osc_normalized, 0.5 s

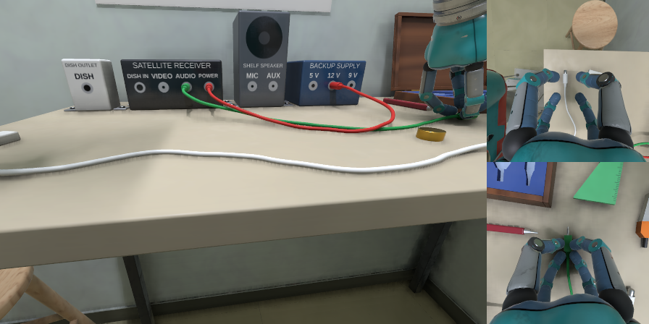R 484 -343 19, 10 -45 -89, -84 44 -32, 16, tips 0 -16 122, 13 0 121, 0 13 121, -14 0 121. L 320 202 109, -3 45 -89, 62 71 34, 38, tips 0 26 123, 26 0 123, 0 -26 123, -26 0 123. Base. Head -3 23. Camera 173 -5 70, 92 -5 -39, -5 -100 0

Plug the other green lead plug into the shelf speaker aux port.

[-0.002, 0.000, -0.010, 0.000, 0.000, 0.000, 0.62, 0.000, 0.000, 0.000, 0.000, 0.000, 0.000, 0.000, 0.006, 0.005, 0.000, 0.000, 0.007, 0.000, 0.000, 0.000, 0.000, 0.000, 0.000, 0.39, 0.000, 0.000, 0.000, 0.000, 0.000, 0.000, 0.000, 0.000, 0.000, 0.000, 0.000, 0.000, 0.000, 0.000, 0.000, 0.000, 0.000]
